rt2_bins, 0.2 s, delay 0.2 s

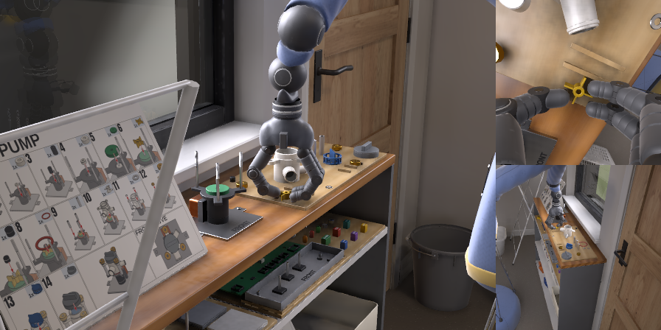R 589 40 874, 0 0 -100, -92 -40 0, 21, tips 0 -23 159, 15 21 160, -15 21 160. Camera -175 1274 1427, 54 -78 -32, -82 -57 0

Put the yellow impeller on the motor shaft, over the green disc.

0 128 128 128 128 128 128 236 128 130 128 128 126 128 128 126 128
